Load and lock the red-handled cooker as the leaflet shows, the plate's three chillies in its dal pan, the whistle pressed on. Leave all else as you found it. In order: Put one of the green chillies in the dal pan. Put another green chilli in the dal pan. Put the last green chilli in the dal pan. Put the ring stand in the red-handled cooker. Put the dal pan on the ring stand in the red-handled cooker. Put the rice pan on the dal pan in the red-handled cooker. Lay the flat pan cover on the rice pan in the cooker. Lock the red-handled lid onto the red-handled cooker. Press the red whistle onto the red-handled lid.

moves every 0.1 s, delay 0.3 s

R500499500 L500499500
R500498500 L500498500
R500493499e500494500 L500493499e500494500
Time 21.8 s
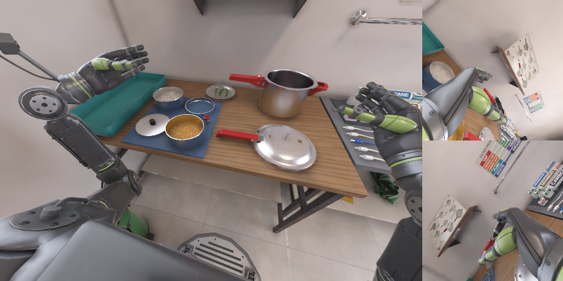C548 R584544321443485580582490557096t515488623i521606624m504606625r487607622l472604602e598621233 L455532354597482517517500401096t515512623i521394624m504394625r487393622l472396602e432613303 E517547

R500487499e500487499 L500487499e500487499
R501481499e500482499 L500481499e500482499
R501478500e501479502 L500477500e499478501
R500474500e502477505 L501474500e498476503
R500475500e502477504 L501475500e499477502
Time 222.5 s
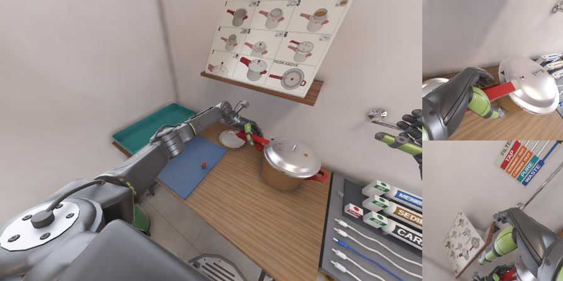C544 R596545307455485588589490544096t515488623i521606624m504606625r487607622l472604602e596622217 L558619377545566440432483429068t515493625i521411626m504408625r488409621l472410609e467583334 E526544

L503498502t500524502i501488501m499502501r500506500l500506500
L503498502t500527502i501485502m499501502l499503499
L502498502t500508500i501499500m500504500r500506500l500505500
L501498502t500496500i500503500l500504500
L501498501t500493500m500505500r500505500l501506500
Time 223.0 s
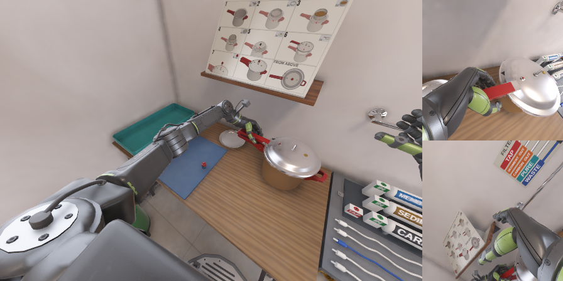C544 R597545307455485588589490544096t515488623i521606624m504606625r487607622l472604602e596622217 L560619378545566440431483429051t515486624i521420625m504419625r488417621l472415610e470582334 E526544

L501498501t500494500i500505500m500504500r500504500
L501497501t500495500i500505500m500505500r500505500l500504500
L501498501i500505500m500504500r500505500l500505500
L501498501t500490500i500505500m500505500r500505500l500505500
L502498501t500501500i500505500m500505500r500505500l500505500
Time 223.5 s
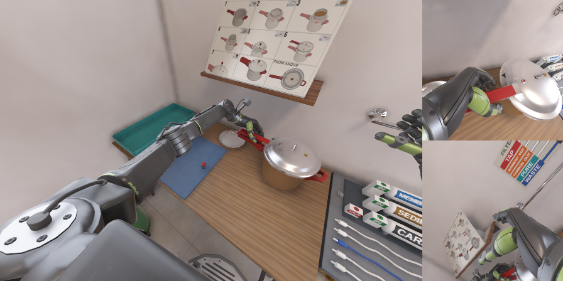C544 R596545307455485588589490544096t515488623i521606624m504606625r487607622l472604602e596622217 L561619380546566440432483429046t515485624i521423625m504425625r488424621l473422609e474580333 E526544

L502498502i500505500m500505500r500505500l500505500
L502498502t501500500i500505500m500505500r500505500l500505500
L502498501t501491499i500502499m500501499r500505500l500506500
Lt503470494i500511497m500505498l500504500
Lt505449483i499520493m500509496
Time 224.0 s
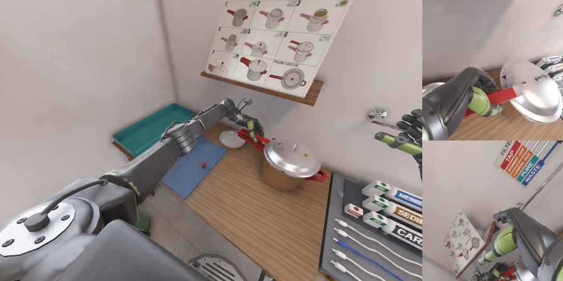C544 R597545307455485588589490544096t515488623i521606624m504606625r487607622l472604602e596623217 L562618381546566440432483429041t514488625i521431625m504432625r488431621l473429609e478578333 E526544

Lt509439470i499527488m501514494r501508497
Lt508450473r501509497l500504499
L500499500t509452473i500525488m500505498r501511497
L500500500m500502499r500510497
Li501525488
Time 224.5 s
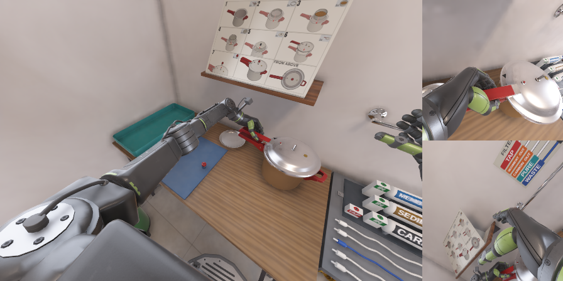C544 R597545307455485588589490544096t515488623i521606624m504606625r487607622l472604602e596622217 L563618382545566440431483429018t513474623i520438624m505443621r488432622l472432609e479577333 E526544

L500501500
hold
L500501500
hold
L501501499
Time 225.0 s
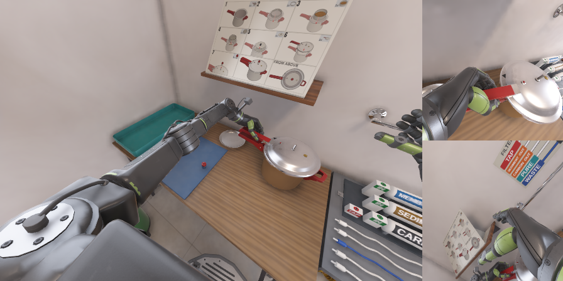C544 R597545307455485588589490544096t515488623i521606624m504606625r487607622l472604602e597622217 L563618382545566440431483430018t513474623i521438624m505444621r487433622l472433609e480577333 E526544

hold
hold
L500499499500500500500
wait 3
Lt505468488i499516494m500501500r500506498l500503500
L500500499t501494499i500503499m500501500r500501500l500501500
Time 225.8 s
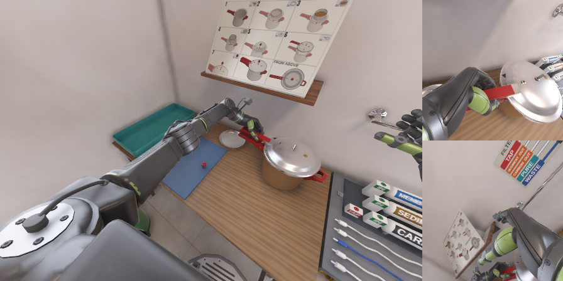C544 R597545307455485588589490544096t515488623i521606624m504606625r487607622l472604602e596622217 L562618382545566440430484430018t513473623i521438624m505444621r487433622l472433609e480577333 E526544

L501501499499498501500t500502500i500498500m500498500r500498500l500498500
Lt500503499i500496500m500496500r500496500l500496500
Lt500507499i500491501m500490501r500492500l499491500
Lt501511500i500485501m500483503r500489500l500488500
Lt502510501i500489501m500484503r500492500l500490500
Lt502504501
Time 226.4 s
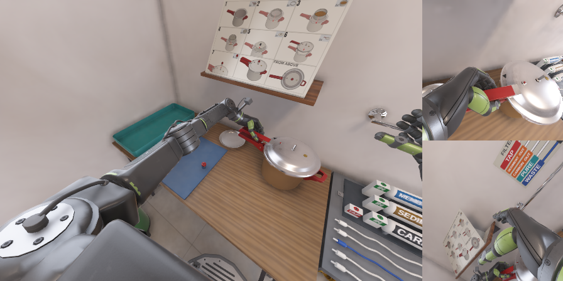C544 R597545307455485588589490544096t515488623i521606624m504606625r487607622l472604602e596623217 L563618382546566440431483429024t513478623i521436624m505442621r487431622l473431609e480577332 E526544

Lt501499501m500495502
hold
hold
Lt500499500m500499500
L498498499
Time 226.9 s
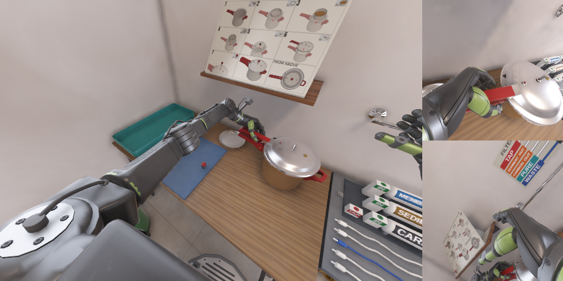C544 R596545307455485588589490544096t515488623i521606624m504606625r487607622l472604602e596622217 L563619382545566440432483429048t515486624i521423625m504423625r487421622l472419609e480577332 E526544

L498497499
L499496499501500499500
L498494498503500497500
L497491498505500495500
L496486498508500492500
L495480497509500491500
L491473497509500491500
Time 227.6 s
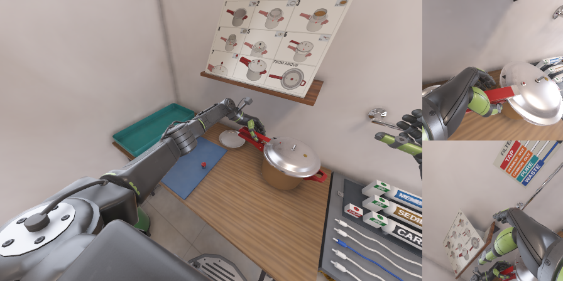C544 R596545307455485588589490544096t515488623i521606624m504606625r487607622l472604602e596622217 L562617382547566442431486429048t515485624i521423625m504422625r487421622l472419609e477578333 E526544

L489470498507500493500
L490475499505500495500
L493482499503500496500
L497491499
hold
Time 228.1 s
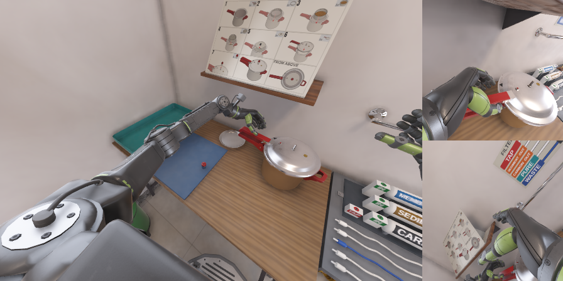C544 R596545307455485588589490544096t515488623i521606624m504606625r487607622l472604602e596622217 L559605382557567452431507428048t515485624i521423625m504422625r487421622l472419609e463583334 E526544

L500499498500500500500
hold
hold
hold
hold
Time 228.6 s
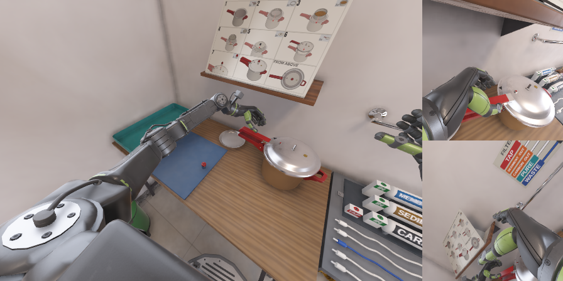C544 R597545307455485588589490544096t515488623i521606624m504606625r487607622l472604602e596622217 L558602381558566453431510428048t515485624i521423625m504422625r487421622l472419609e460583334 E526544

hold
L498499499
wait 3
Li500498500
Lt500505501i499493502m500508496r500504499l500501500
Lt500514501i497483501m500526482r501521490l502512499
Lt500522500i495477499m501530466r502536471l505531488
Lt500522498i495480497m502525456r502533453l506540467
Lm502511470r502518455l504530457
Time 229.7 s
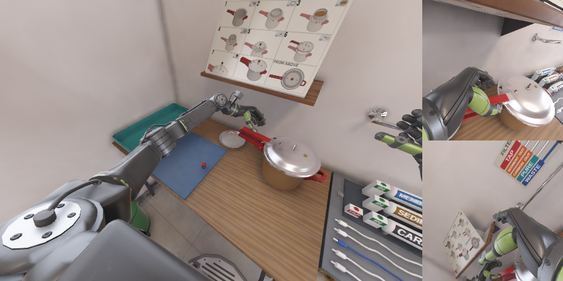C544 R596545307455485588589490544096t515488623i521606624m504606625r487607622l472604602e596622217 L558602381558566453431510428049t515486624i521420625m504423625r487422622l472419609e459584334 E526544

Lm501503483r501505476l502511464
Lm500501494l500501482
Lr500500498l501500495
Lr500500498l501500498
L497499498500498500500t500491501i499515501m500500499r500499497l500499498
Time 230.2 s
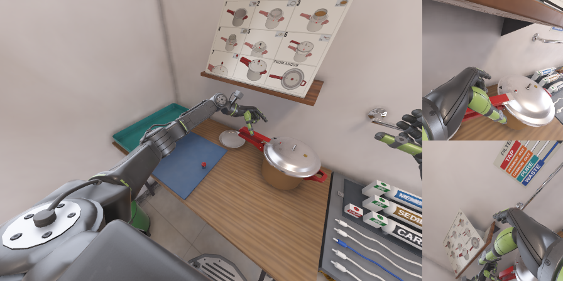C544 R596545307455485588589490544096t515488623i521606624m504606625r487607622l472604602e596622217 L558602381558566453431510428071t515511623i515395624m506456578r490460569l478462567e459584334 E526544

L490501497500495500500t500489501i499518501l500499498
L482504495500490500500t500486501i500516501e468505498
L473506492499485500500t500488500i500513500
L466509489498483500500t500488500i500507500
L465510488499482500500t500488500i500506500
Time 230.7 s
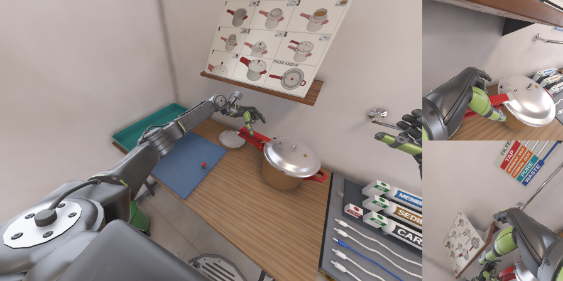C544 R596545307455485588589490544096t515488623i521606624m504606625r487607622l472604602e596622217 L556602381560567455434510426058t515505624i515407625m506457574r490460567l479461560e456585334 E526544

L467511488499481500500t500489500i501511500r500500499l500500499
L469512488498482500500t500499500i500502500l500500499
L469514489498482500500t501488499i502513499m500500499
L469515489498481500500t500501500i500496500m500499500l500500501
L469517489498481500500r500500501l500500501
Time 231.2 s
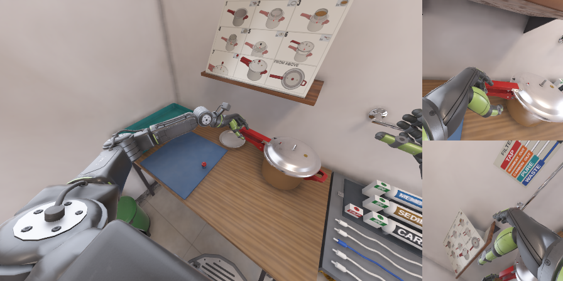C544 R597545307455485588589490544096t515488623i521606624m504606625r487607622l472604602e597622217 L540608377571566476460509409033t515487624i515421625m506457574r490460566l479461560e430586329 E526544

L469517490499481500500t500505500m500500501
L469518490499481500500t500502500
L470518490499481500500
L470519490499481501500
L471520490498482500500
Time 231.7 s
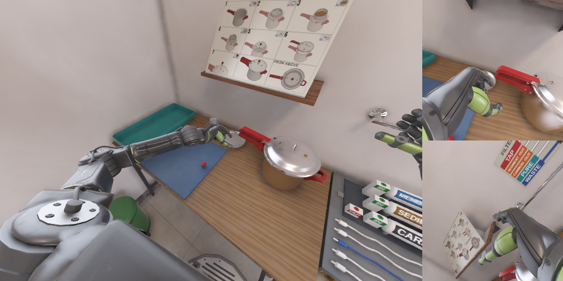C544 R597545307455485588589490544096t515488623i521606624m504606625r487607622l472604602e597622217 L524617372575566499494505400031t515485624i515422625m506456574r490460566l478461560e415594318 E526544

L472520490498482500500
L472520490499481501500
L474521490499481501500
L476523490499481500500e500514483
L478523491499482500500e503514484
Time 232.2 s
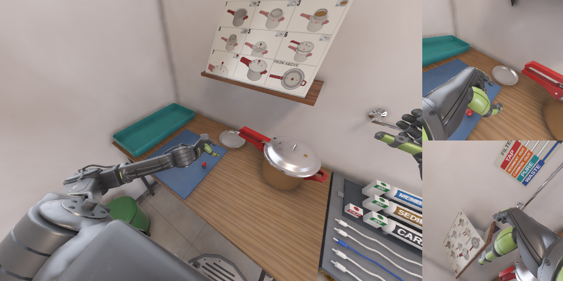C544 R597545307455485588589490544096t515488623i521606624m504606625r487607622l472604602e597622217 L507628368571566523529502404032t515486624i515421625m506456575r490460566l478461560e409601306 E526544

L481522492499483501500e506516485
L485520493499485501500
L490515495499488500500
L493510497499492500500
hold
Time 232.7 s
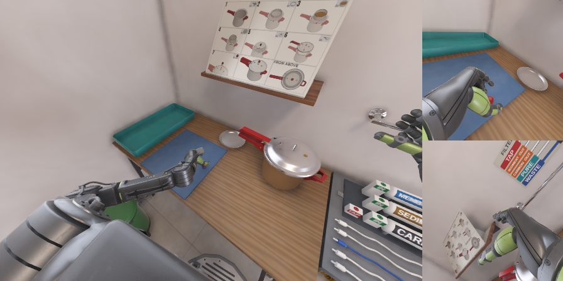C544 R597545307455485588589490544096t515488623i521606624m504606625r487607622l472604602e597623217 L494641364559567544559501420032t515486624i515421625m506456575r490460566l478461560e409610296 E526544

L499501499500499500500
hold
hold
hold
L502503500t500499500i500501500
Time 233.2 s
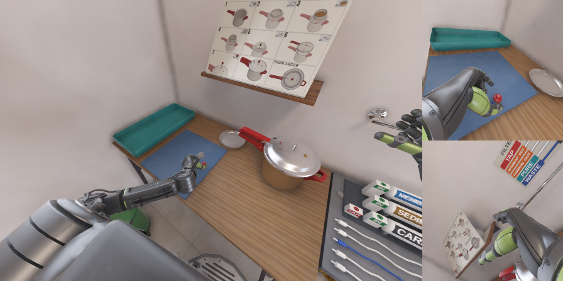C544 R597545307455485588589490544096t515488623i521606624m504606625r487607622l472604602e597622218 L490646364553568551569500428032t515486624i515421625m506456575r490460566l478461560e412614293 E526544

L504509500
L505513502
L505515503
L504512503
L503508502t500495500i500505500
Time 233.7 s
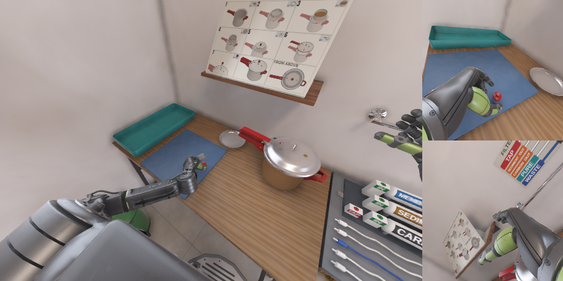C544 R597545307455485588589490544096t515488623i521606624m504606625r487607622l472604602e597622218 L491649364553568551569500428031t515485624i515422625m506456575r490460566l478461560e413615293 E526544

L502505501
L501503500
L500501500t500496500i500504500
Lt500496500i500504500
Li500504500
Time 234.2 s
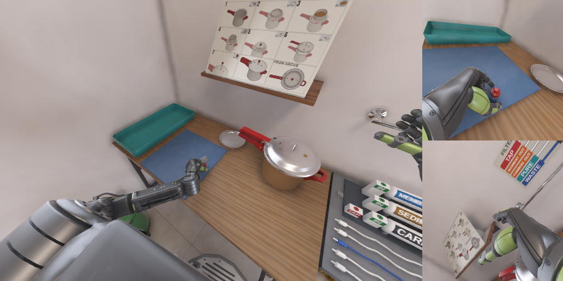C544 R597545307455485588589490544096t515488623i521606624m504606625r487607622l472604602e597622217 L493654365553568551569500428025t515481624i515426625m506457574r490460566l478461560e416618292 E526544

Lt500496500i500504500
Lt500496500i500504500
Lt500496500i500504500
L500499499t500496500i500504500
Lt500496500i500504500
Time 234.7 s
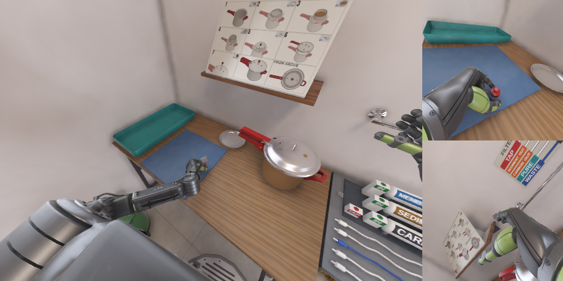C544 R597545307455485588589490544096t515488623i521606624m504606625r487607622l472604602e597622218 L493655366553568551569500428017t515476624i516431625m506457574r490460566l478461560e416618292 E526544

Lt500496500i500505500
Lt500495500i500505500
L500498499t500496499i500504499m500500499r500500499l501500499
L500493499t500490497i501509497m500500497r500500497l501500497
L501486499t501486495i502514495e498495506
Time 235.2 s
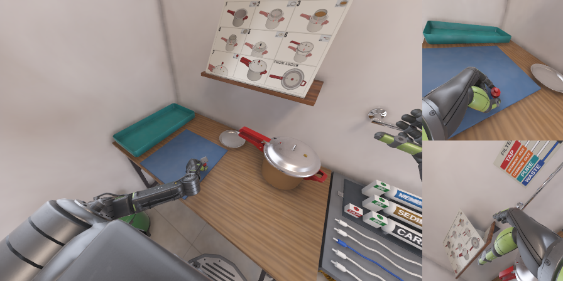C544 R597545307455485588589490544096t515488623i521606624m504606625r487607622l472604602e597622218 L493655366553568551569500428011t516472625i516435626m506457574r490460566l478461560e416618292 E526544

L507474499500501500500m500500497r500500497
L515464499500503500500t502485496i502514496m500500497r500500497l501500497
L526462497500504500500m500500497r500500497
L535463496500505500500m500500497r500500497e525504518
L541465495500506500500m500500497r500500497l500500498e533504521
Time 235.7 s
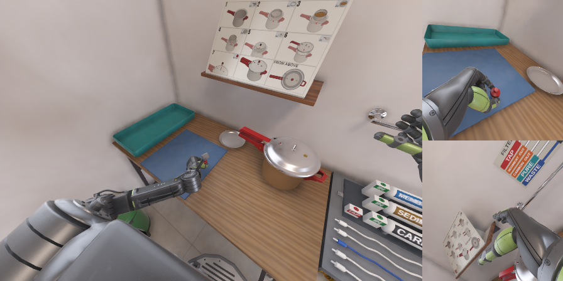C544 R597545307455485588589490544096t515488623i521606624m504606625r487607622l472604602e597623217 L496647365553568550568500427009t515470624i515437625m506456571r490460563l479461557e416616294 E526544

L543467495500505500500e538505520
L544469495500505500500i502515495m500500497r500499497l500500498e542504518
L544469496500505500500e543501517
L545471495500506500500m500500497l500499498e544498516
L545472495500505500500e545495515
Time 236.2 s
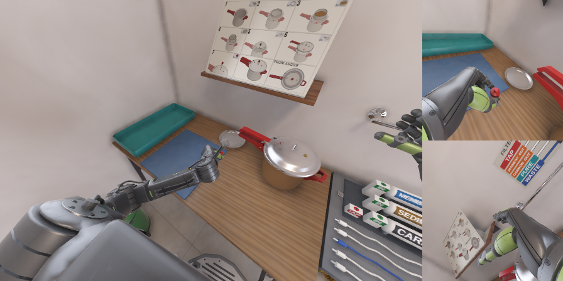C544 R597545307455485588589490544096t515488623i521606624m504606625r487607622l472604602e596622217 L516628363558568545561500421008t515470624i515437626m506456567r490461559l479461554e431618303 E526544

L545472495500505499500m500499498r499499499e545492513
L545472495501505499500e545489512
L546474495501505500500r499498499l500499499e545487510
L546475495500505500500e545484508
L547475495500505499500e543482506
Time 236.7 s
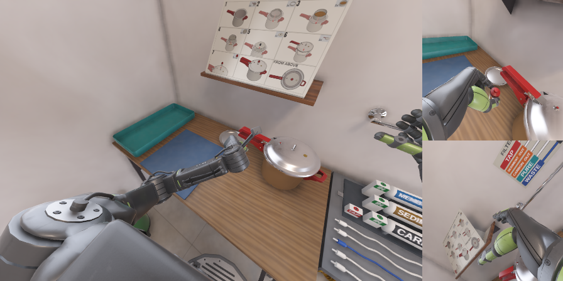C544 R597545307455485588589490544096t515488623i521606624m504606625r487607622l472604602e596623217 L541613361562568539553500415009t515470624i515437625m507456563r490459557l479460551e455617311 E526544

L546477495500505500500
L544480496500505500500
L541484496500505499500e531478503
L532490497500504499500e520477508
L522494498500503499500e512480509
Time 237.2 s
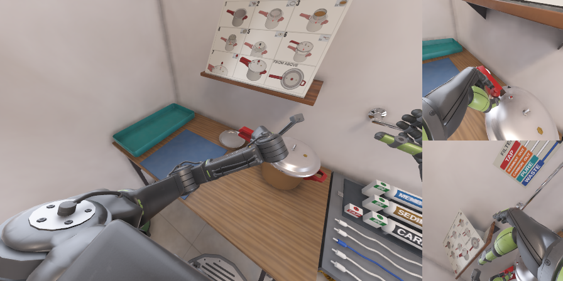C544 R597545307455485588589490544096t515488623i521606624m504606625r487607622l472604602e596623217 L568600358565569533545500411009t515470624i515437625m507455563r490458556l478459551e480608315 E526544

L511497499e505486507
Le501491506
L499499500
L498499500
hold
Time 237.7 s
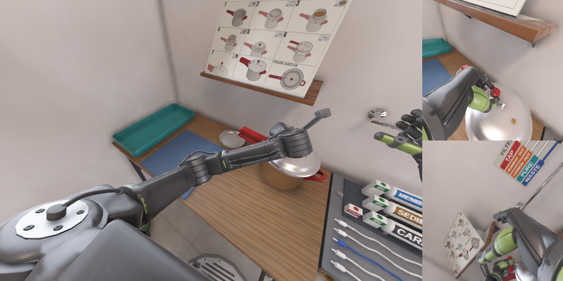C544 R596546307455485588589490544096t515488623i521606624m504606625r487607622l472604602e596623217 L582597357567568529540500409009t515470624i515437625m507455563r490458556l478459551e490597318 E526544

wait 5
L498499500
hold
hold
hold
L503499499
L508500499e507491502
